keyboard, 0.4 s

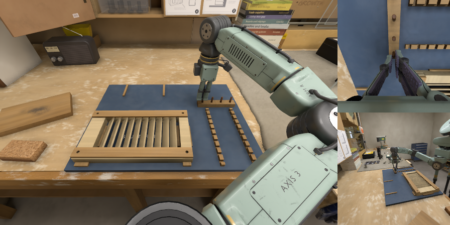R 139 364 481, 0 100 0, 0 0 -100, 7. Base. Head 0 44. Camera 433, 0 69 72, 100 0 0

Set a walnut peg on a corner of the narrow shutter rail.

> a11 r38 s10 x6
